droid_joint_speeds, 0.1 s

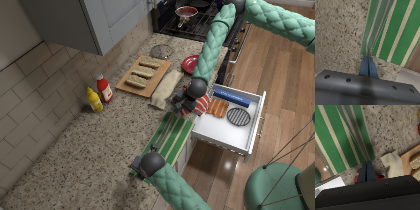R joints 104 39 -116 111 65 -69 15, 814 -151 517, 44 -10 -89, 80 -41 44, 2. L joints 77 40 -78 86 72 -67 -69, 969 186 515, 38 -23 -89, -81 38 -44, 2. Torso joints 716. Base. Camera 796 519 1366, 11 -64 -76, -99 -7 -8

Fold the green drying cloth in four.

[-0.03, -0.07, -0.10, 0.28, -0.55, -0.20, 0.52, 1.00, -0.17, 0.25, 0.04, 0.37, -0.27, 0.36, 0.19, 0.99, 0.013, 0.000, 0.000, 0.00]
